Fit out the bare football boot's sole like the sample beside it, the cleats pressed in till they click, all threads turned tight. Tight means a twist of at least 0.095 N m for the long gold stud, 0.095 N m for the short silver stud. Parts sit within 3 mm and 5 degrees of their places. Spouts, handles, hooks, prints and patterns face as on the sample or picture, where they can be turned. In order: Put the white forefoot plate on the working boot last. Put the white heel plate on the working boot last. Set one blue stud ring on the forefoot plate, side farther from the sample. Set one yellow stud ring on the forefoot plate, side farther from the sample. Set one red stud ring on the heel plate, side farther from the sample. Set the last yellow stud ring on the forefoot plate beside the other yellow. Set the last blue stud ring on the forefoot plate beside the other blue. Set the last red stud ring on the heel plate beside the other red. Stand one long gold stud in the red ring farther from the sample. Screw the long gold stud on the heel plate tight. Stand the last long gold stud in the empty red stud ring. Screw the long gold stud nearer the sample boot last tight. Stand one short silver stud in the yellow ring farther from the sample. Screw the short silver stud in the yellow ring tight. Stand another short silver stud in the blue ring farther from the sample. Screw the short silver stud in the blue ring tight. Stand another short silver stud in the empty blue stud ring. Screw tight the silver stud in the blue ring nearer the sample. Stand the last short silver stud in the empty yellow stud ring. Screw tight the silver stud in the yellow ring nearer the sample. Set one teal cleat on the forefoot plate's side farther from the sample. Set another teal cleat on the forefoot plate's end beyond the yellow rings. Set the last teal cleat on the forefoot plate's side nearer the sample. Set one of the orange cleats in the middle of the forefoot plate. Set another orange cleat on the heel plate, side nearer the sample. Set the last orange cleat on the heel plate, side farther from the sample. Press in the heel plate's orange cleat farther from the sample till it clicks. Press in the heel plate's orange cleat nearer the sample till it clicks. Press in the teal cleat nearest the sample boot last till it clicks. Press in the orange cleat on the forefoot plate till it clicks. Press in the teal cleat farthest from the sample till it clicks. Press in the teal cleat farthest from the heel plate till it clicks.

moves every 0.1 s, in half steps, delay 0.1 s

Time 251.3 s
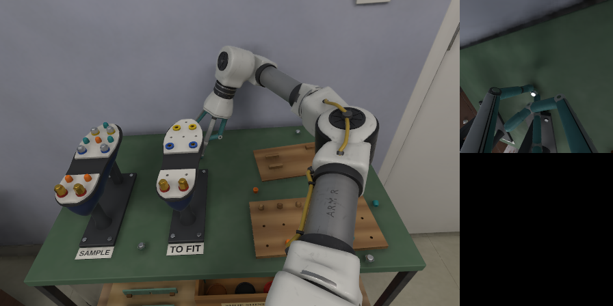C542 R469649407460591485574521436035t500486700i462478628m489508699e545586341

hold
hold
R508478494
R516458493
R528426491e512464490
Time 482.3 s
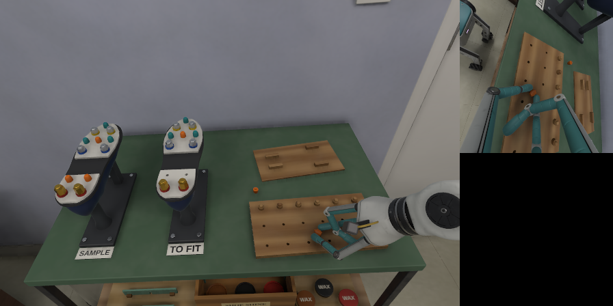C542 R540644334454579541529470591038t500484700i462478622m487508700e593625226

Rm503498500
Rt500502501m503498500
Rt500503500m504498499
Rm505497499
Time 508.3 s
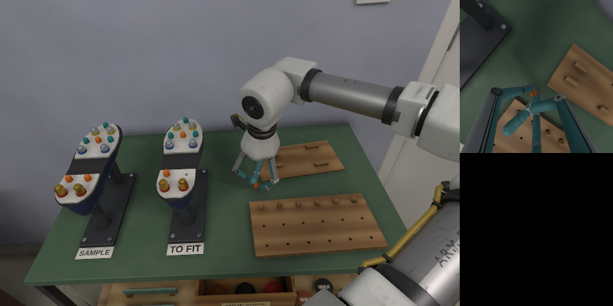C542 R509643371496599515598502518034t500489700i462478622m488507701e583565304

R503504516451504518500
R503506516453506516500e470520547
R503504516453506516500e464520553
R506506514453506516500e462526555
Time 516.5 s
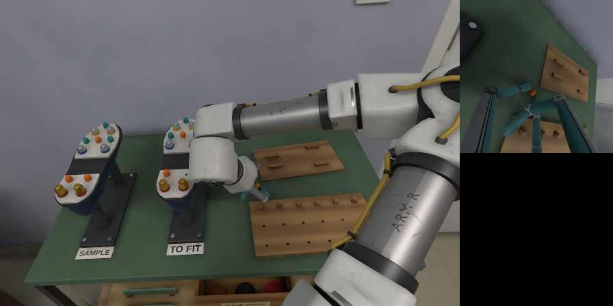C542 R510647373532579553594469489042t500482699i462478622m484510699e567556317

Rm497498500
Rt500499500m497498501
Rt500502501m501497501
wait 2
Rt500499500m498499501
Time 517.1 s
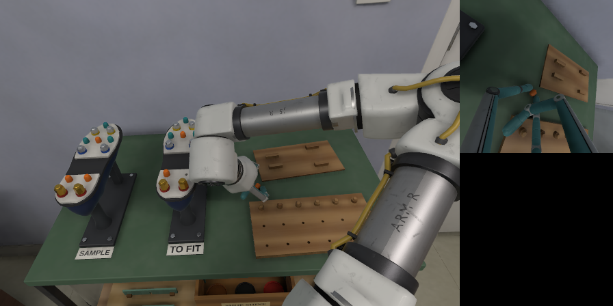C542 R510647373532579552594469489039t500484699i462478622m485509699e567556317

Rt500498500m498500501
Rt500497500m497501501
Rt500498501
hold
hold
Rm498500501
Rm499499501
hold
Rm500498500
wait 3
R500498498
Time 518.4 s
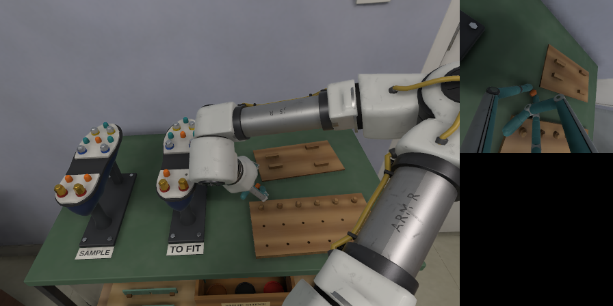C542 R510647373532579553594469489039t500483700i462478622m485508700e567556317

hold
hold
Rt500502501m503500501
Rm504502501
Rm503500500
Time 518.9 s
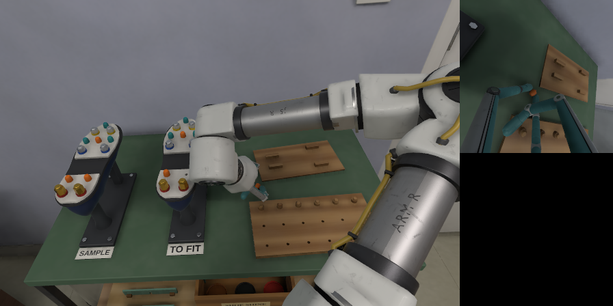C542 R510647373532579553594469489038t500484700i462478622m487507700e568556317

Rt500503500m504498499
Rt500503500m503497499
Rt500504499m503497499
Rt500505499m502495499
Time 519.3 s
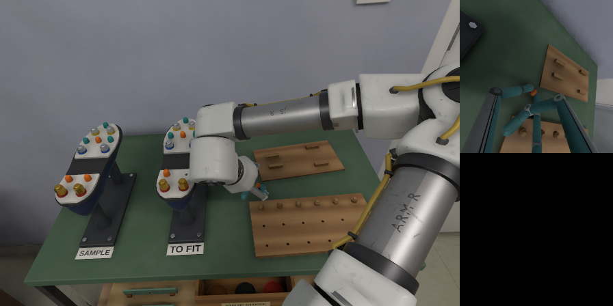C542 R510647373532579552594469489035t500487701i462478622m490508700e568556317

Rt500506498m501494499
Rt500506498
Rt500506498
hold
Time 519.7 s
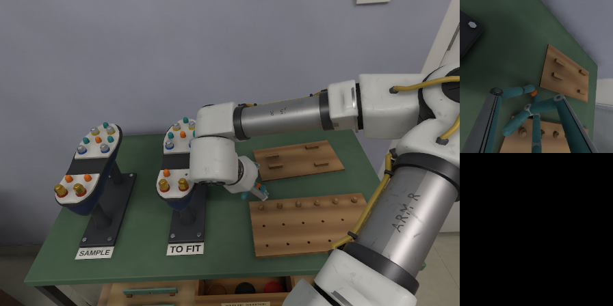C542 R510647373532579552594469489034t500489700i462478622m488507701e567556317

Rm504494498
hold
hold
R492480492500500502500
R489460484498502506500
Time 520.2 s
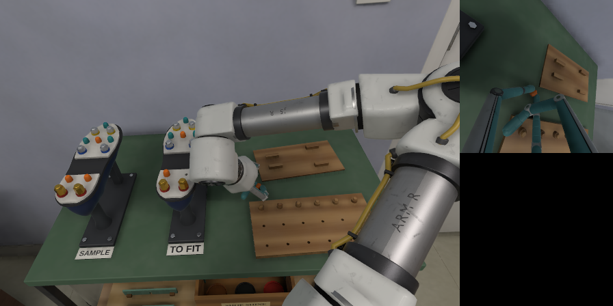C542 R510647373532579552594469489034t500489700i462478622m487508701e567556317

R487446480493506518500
R487444478489508532500
R485444481485512541500
R483446481482512545500
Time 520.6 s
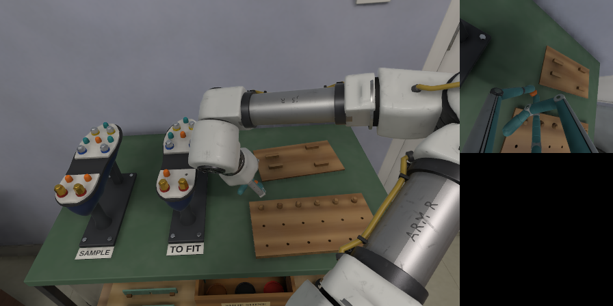C542 R508640369525584549597479487034t500489700i462478622m487507701e571555313

R479446483480514545500
R477448483480514545500e546530456
R475450483478516545500e539524459
R475452483478516545500
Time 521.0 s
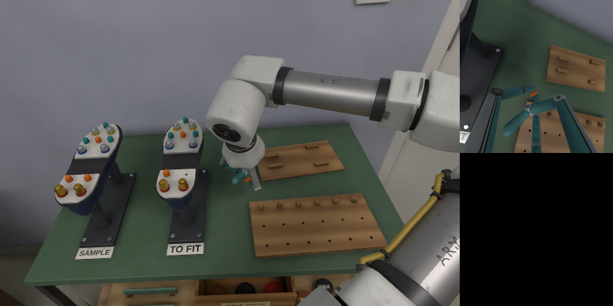C542 R504633366506592538598501480034t500489700i462478622m487507701e580559305

R473454483476516545500
R471456483474516543500
R469458483472516543500
R469458483473516541500
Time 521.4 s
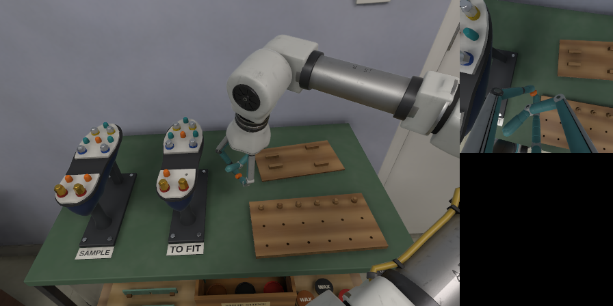C542 R498626363486596526593522470034t500489700i462478622m487507701e585563300

R469460483473516541500
R469462483471514541500
R467462483471514541500
R467462485469514541500
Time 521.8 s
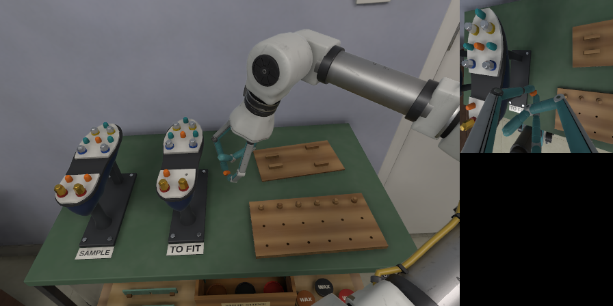C542 R492620360466593513583536458034t500489700i462478622m487507701e587567298

R467462483469514539500
R467464483467514539500e510524496
R465464483467514537500
R465466483465514537500
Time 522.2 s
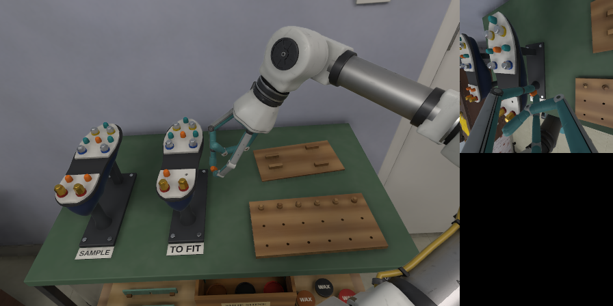C542 R486613356447585501571544445034t500489700i462478622m487507701e589571298

R463468483463512537500
R465470485463512537500
R463470483463510535500
R463476481467508531500
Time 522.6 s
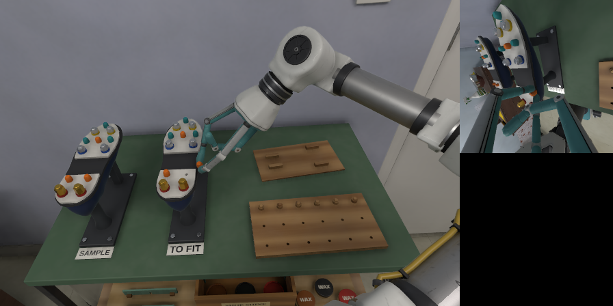C542 R479608353431572489557544431034t500489700i462478622m487507701e589575298

R467490483473506523500
R473506485481504517500
R482510489
hold
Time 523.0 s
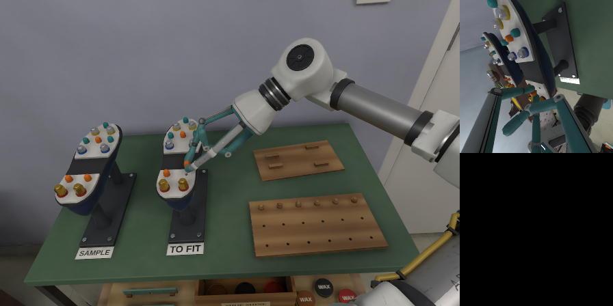C542 R474606350422560482549541423034t500489700i462478622m487507701e590578299

hold
hold
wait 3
R498500494504502502500
R498504492508506506500
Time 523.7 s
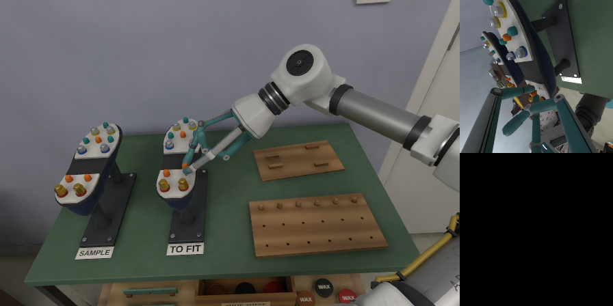C542 R473607350421559482548541422034t500489700i462478622m487507701e590580298

R498506490510506508500
R498508492508506506500
R498510496
R496510498502502502500
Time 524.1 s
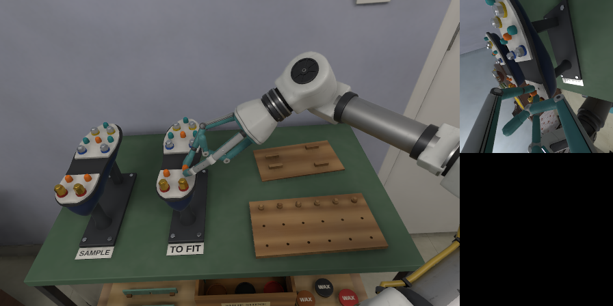C542 R473607349419557486545545423034t500489700i462478622m487507701e592582295

R498510498
R498508498
R498506498
hold
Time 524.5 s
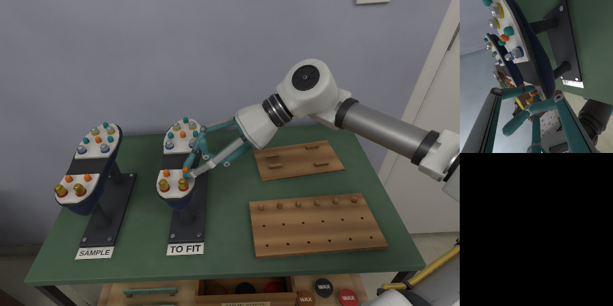C542 R473609349418556487544546423034t500489700i462478622m487507701e593583294

hold
hold
Rt500498499m497502500
hold
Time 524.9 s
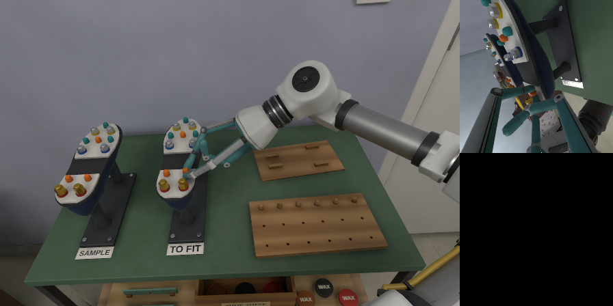C542 R473610349418556487544547423034t500489700i462478622m486507701e593583294

Rm497502500
Rt500497500
Rt500496500m501500500
Rt500496501
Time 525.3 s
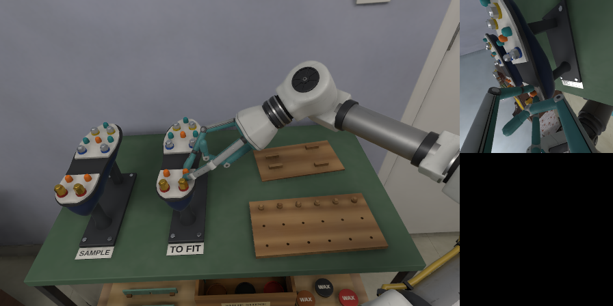C542 R473610349418556487544546423039t500487699i462478622m483509701e593583294

Rt500495501m501500499
hold
hold
Rm499501500
hold
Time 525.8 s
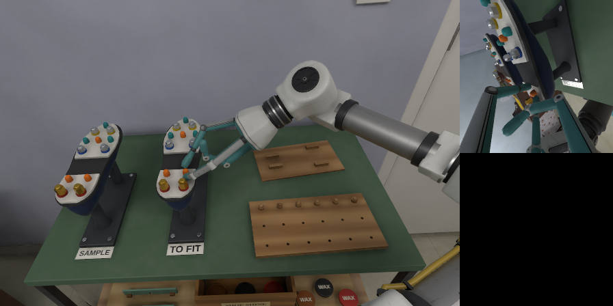C542 R473610349418556487544546423043t500480700i462478622m483509700e593583294

hold
R498490498
R498480498
R498468498
R498464498
R498470498
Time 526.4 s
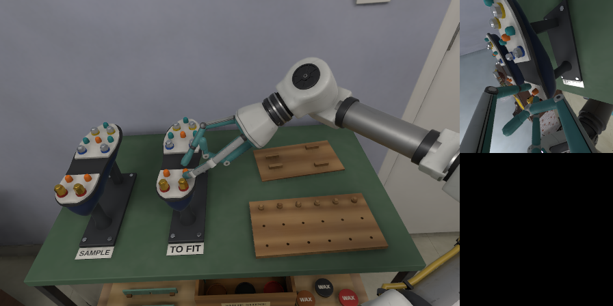C542 R473608349418556487544546423043t500480700i462478622m483509700e593582294

hold
hold
hold
hold
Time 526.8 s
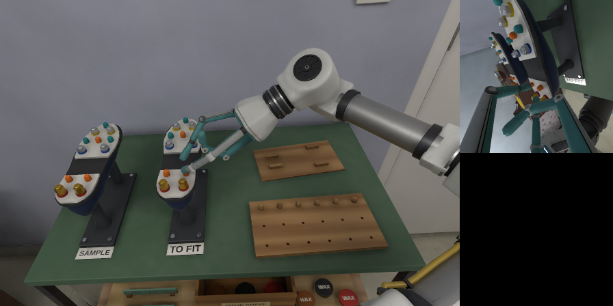C542 R473604349418556487544546423043t500480700i462478622m483509700e592582294

R496486498502500496500t500503500i509505533m504498500
R496474498502500490500t500506500i548528578m506497500
R494470496505500478500
R492472496505500468500t500506500i534519534m506497500
R490478496505498458500t500506499i505503505m506497499
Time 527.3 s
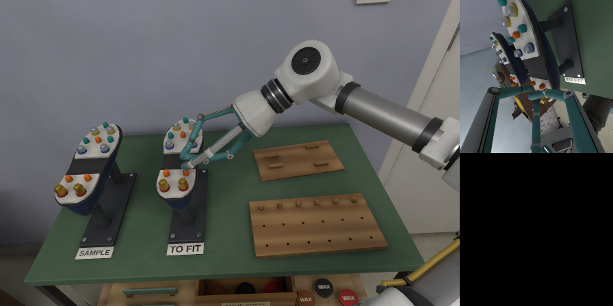C542 R473602349420559488546545423006t500486700i500500694m488507700e591579296

R488478498508500454500t500506500i496498501m506497500
R486480498508500452500t500505500i495497500m505497500e453418538
R484480495508500452500t500504500m504497500
R484484495508500452500t500502499i496498498m503498498
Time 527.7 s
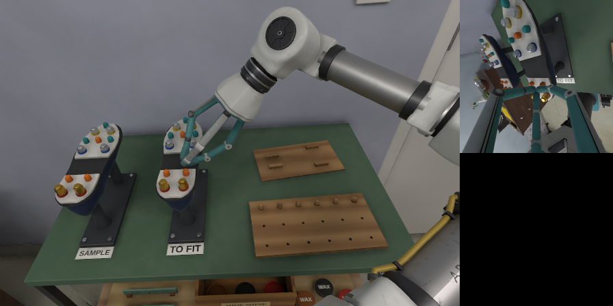C542 R473600349436576490555536425001t500493700i505503700m494503700e585569302

R482488495508500450500t500505498i492495497m508496497
R480494495508500450500i492495497
R480498495510500452500
R480502495510500452500e423426529
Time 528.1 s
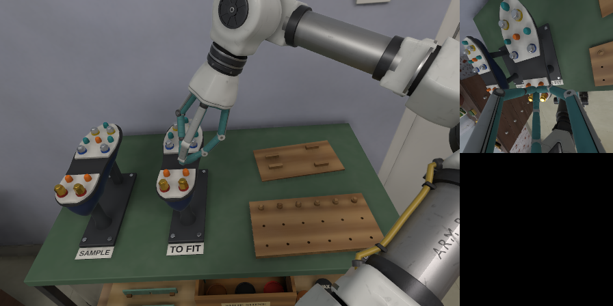C542 R472599349459591493563523426000t500494699i504502700m495503700e575555308

R482504495510500452500e421428525
R484506495508500454500e417432523
R486506496507500458500
R490512496505500466500
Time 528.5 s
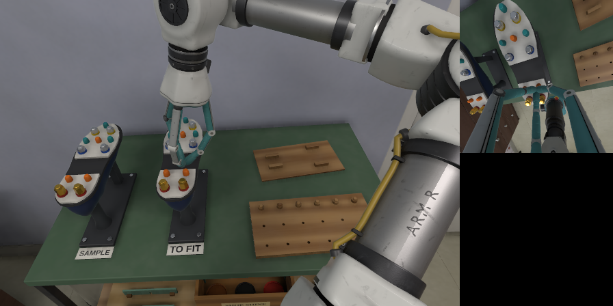C542 R471601349484599497568509427000t500494699i504502700m495502700e562543313

R492516498505500476500
R496514496m506496497
Ri493496497
hold
